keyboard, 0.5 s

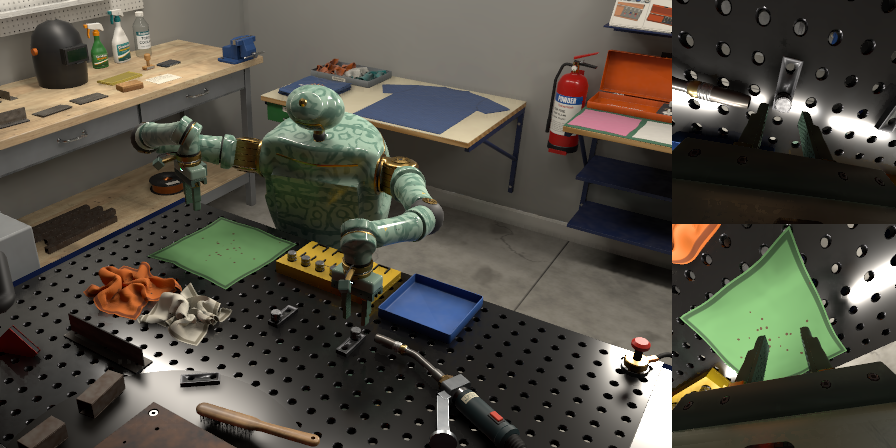R -397 875 1781, 0 100 0, -58 0 81, 42. L 56 952 1343, 0 100 0, -83 0 56, 40. Base. Camera 1026, 0 47 88, 100 -1 0

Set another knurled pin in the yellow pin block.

L> f37 s1
